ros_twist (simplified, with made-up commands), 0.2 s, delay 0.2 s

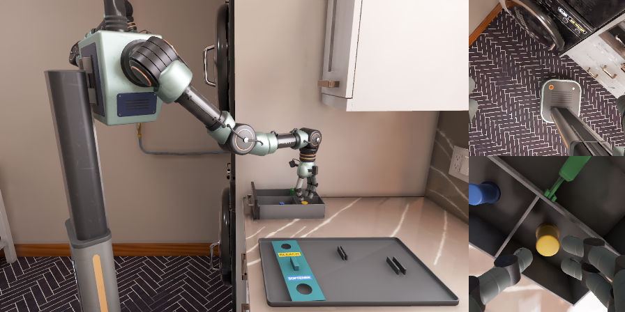R 617 -293 77, 0 0 -100, 100 9 0, 26, tips 0 -22 146, 12 22 146, -12 21 146. L 238 306 574, 32 -8 -94, 2 -100 9, 126, tips 0 75 145, 12 -74 147, -12 -74 147. Base. Camera -215 -979 536, 56 78 -27, 81 -59 -1

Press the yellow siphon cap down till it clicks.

right_twist: {linear: {x: 0.004, y: 0.001, z: -0.005}, angular: {x: 0.00, y: 0.00, z: 0.00}}
right_gripper: {position: 0.016}
right_thumb: {thumb_x: 0.000, thumb_y: 0.000, thumb_z: 0.000}
right_index: {index_x: 0.000, index_y: 0.000, index_z: 0.000}
right_middle: {middle_x: 0.000, middle_y: 0.000, middle_z: 0.000}
left_twist: {linear: {x: 0.000, y: 0.000, z: 0.000}, angular: {x: 0.00, y: 0.00, z: 0.00}}
left_gripper: {position: 0.126}
left_thumb: {thumb_x: 0.000, thumb_y: 0.000, thumb_z: 0.000}
left_index: {index_x: 0.000, index_y: 0.000, index_z: 0.000}
left_middle: {middle_x: 0.000, middle_y: 0.000, middle_z: 0.000}
cmd_vel: {linear: {x: 0.000, y: 0.000}, angular: {z: 0.00}}
